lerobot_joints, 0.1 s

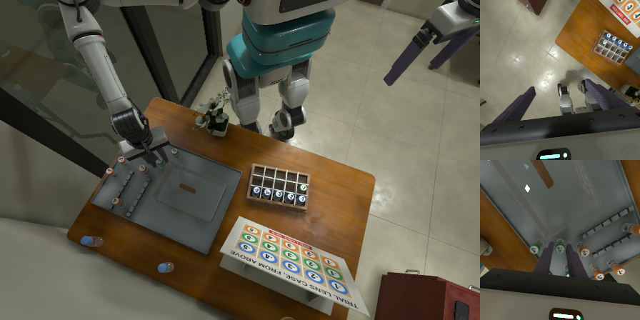R joints 46 104 -81 106 -89 55 -2, 257 -554 51, 0 1 -100, 8 -100 -1, 32. L joints 106 32 -74 97 -72 112 -109, 420 133 379, 0 0 -100, 0 -100 0, 128. Torso joints 367. Base. Camera 652 -419 852, -34 15 -93, 38 93 1
{"right_j1.pos": 46.4, "right_j2.pos": 104.2, "right_j3.pos": -81.3, "right_j4.pos": 106.0, "right_j5.pos": -88.9, "right_j6.pos": 54.7, "right_j7.pos": -2.1, "right_grip.pos": 25, "left_j1.pos": 105.9, "left_j2.pos": 31.9, "left_j3.pos": -74.0, "left_j4.pos": 97.5, "left_j5.pos": -72.2, "left_j6.pos": 111.7, "left_j7.pos": -109.0, "left_grip.pos": 100, "t1.pos": 366.7, "forward.pos": 0.0, "left.pos": 0.0, "turn_left.pos": 0.0}

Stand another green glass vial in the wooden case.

{"right_j1.pos": 46.4, "right_j2.pos": 104.1, "right_j3.pos": -81.3, "right_j4.pos": 106.0, "right_j5.pos": -88.9, "right_j6.pos": 54.7, "right_j7.pos": -2.2, "right_grip.pos": 8, "left_j1.pos": 105.9, "left_j2.pos": 31.9, "left_j3.pos": -74.0, "left_j4.pos": 97.5, "left_j5.pos": -72.2, "left_j6.pos": 111.7, "left_j7.pos": -109.0, "left_grip.pos": 100, "t1.pos": 366.7, "forward.pos": 0.1, "left.pos": -0.2, "turn_left.pos": 0.0}
